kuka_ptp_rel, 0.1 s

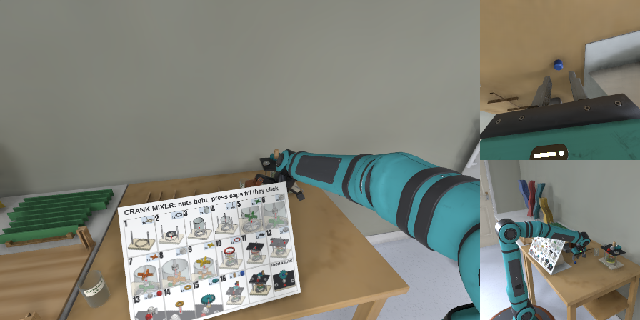R joints -15 -6 120 27 69 -103, 520 219 852, -12 40 -91, -95 -30 0, 34. Base. Camera -66 252 1393, 88 6 -47, 7 -100 -1

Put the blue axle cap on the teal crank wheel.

PTP_REL {A1 -0.06, A2 0.32, A3 0.70, A4 0.19, A5 -0.93, A6 -0.44}
